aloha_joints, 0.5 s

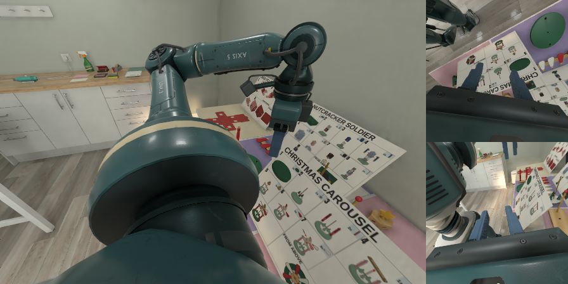R joints 46 70 -47 127 -34 59 -69, 294 -102 367, -26 93 -26, 96 27 -1, 34. L joints 7 101 18 131 -65 100 4, 285 338 378, 1 -1 -100, 64 76 0, 55. Torso joints 479. Base. Head 74 37. Camera 53 84 618, 22 77 -61, 96 -27 0
[0.118, 1.768, 0.322, 2.283, -1.129, 1.748, 0.076, 0.50, 0.810, 1.217, -0.824, 2.218, -0.602, 1.035, -1.200, 0.31, 0.479, 0.000, 0.000, 0.000, 1.294, 0.650]

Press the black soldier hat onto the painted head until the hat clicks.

[0.112, 1.777, 0.325, 2.283, -1.125, 1.742, 0.076, 0.50, 0.808, 1.220, -0.823, 2.219, -0.599, 1.034, -1.204, 0.31, 0.479, 0.001, 0.001, 0.270, 1.292, 0.650]
